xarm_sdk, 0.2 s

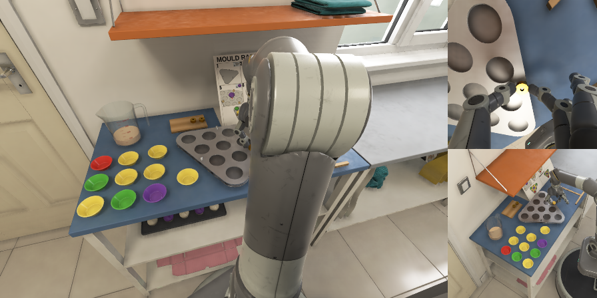R 441 -268 807, -2 -1 -100, -88 -48 2, 22, tips 0 -24 176, 30 100 175, 0 21 178, -30 100 175. Base. Head -31 42. Camera 12 114 1300, 63 -38 -67, -52 -86 0
arm.set_servo_cartesian([440.7, -267.9, 807.3, 178.8, 0.3, -61.2])
arm.set_gripper_position(122)
arm.move_thumb(0.0, -24.3, 175.6)
arm.move_index(30.3, 99.7, 174.8)
arm.move_middle(0.0, 20.8, 178.2)
arm.move_ring(-30.3, 99.6, 174.9)
base.move(0.0, 0.0, 0.0)
head.move(-31.1, 42.2)

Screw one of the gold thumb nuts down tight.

arm.set_servo_cartesian([440.7, -267.9, 808.3, 179.1, -0.1, -86.0])
arm.set_gripper_position(39)
arm.move_thumb(0.0, -16.1, 173.0)
arm.move_index(30.3, 99.4, 175.0)
arm.move_middle(0.0, 9.4, 174.2)
arm.move_ring(-30.3, 99.3, 175.0)
head.move(-31.0, 42.2)
